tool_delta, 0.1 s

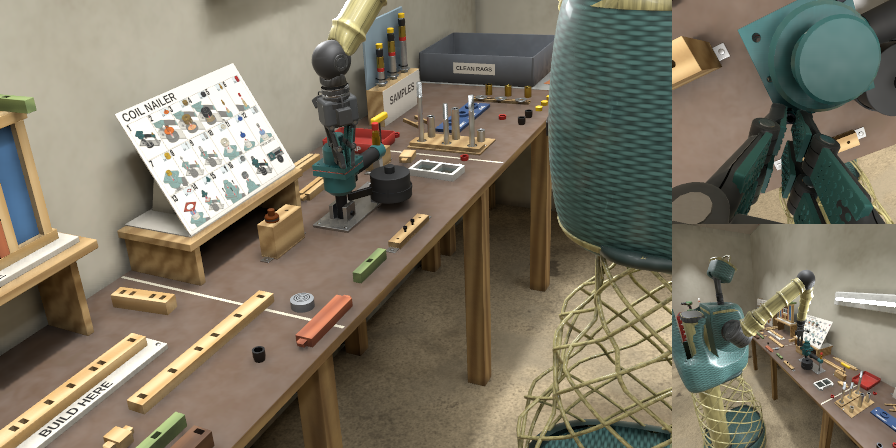R -42 659 1787, 3 100 1, 94 -4 34, 8. Base. Camera 845, -4 42 91, 100 9 0

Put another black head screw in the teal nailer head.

R501500503500500500492 B500500500
